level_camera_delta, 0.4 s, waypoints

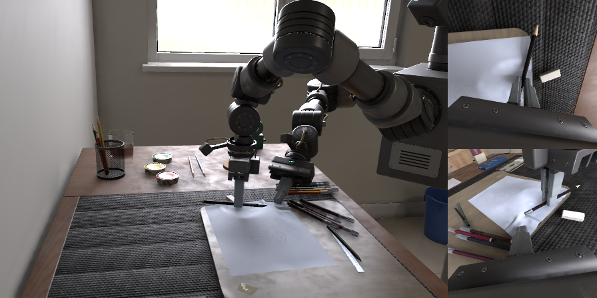R 154 442 988, -41 49 -77, -88 0 47, 0. L 52 438 956, 0 100 0, 12 0 99, 7. Camera 469, 1 31 95, 100 -4 0

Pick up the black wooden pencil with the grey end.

R500504501501500500501 L498495501500500500496
